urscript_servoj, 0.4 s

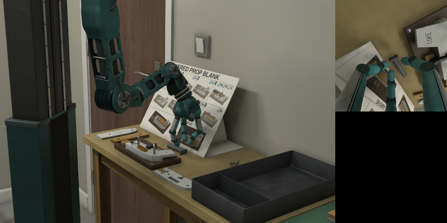R joints -68 2 103 -34 -88 -109, 259 295 53, -4 8 -100, -99 9 4, 28, tips 0 -16 152, 30 17 153, -14 8 152. Torso joints 811. Base. Camera 640 -1246 607, -27 92 -27, 96 28 1
servoj([-1.1802, 0.0281, 1.7918, -0.6016, -1.5404, -1.9067])
rq_move(206)
set_thumb([0.000, -0.016, 0.152])
set_index([0.030, 0.017, 0.153])
set_middle([-0.014, 0.008, 0.152])
set_torso([0.811])
set_base([0.000, 0.000, 0.0000])

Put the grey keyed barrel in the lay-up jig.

servoj([-1.1847, 0.0239, 1.6867, -0.6052, -1.4486, -1.8487])
set_middle([-0.014, 0.009, 0.152])
set_base([0.000, 0.000, 0.0001])
